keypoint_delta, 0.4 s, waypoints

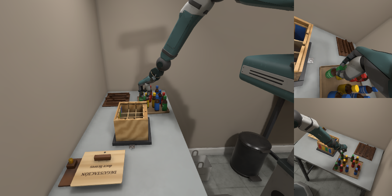R -18 347 773, 0 100 0, -81 0 58, 7, tips 15 31 124, 16 61 125, 6 44 69. Base. Camera 1254, 0 42 91, 100 1 0

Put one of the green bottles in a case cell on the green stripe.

R499482498494500504505500496t500503499i500498499m500500499
